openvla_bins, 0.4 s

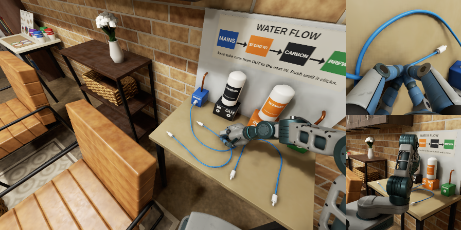R 269 115 772, -35 22 91, 23 -92 32, 0, tips 0 -9 159, 10 0 159, 0 8 160, -10 0 159. Base. Camera 657, 0 -70 -72

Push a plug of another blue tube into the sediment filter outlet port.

130 129 127 128 128 128 0 128 103 139 156 128 144 128 158 145 99 128 144 128 128 128
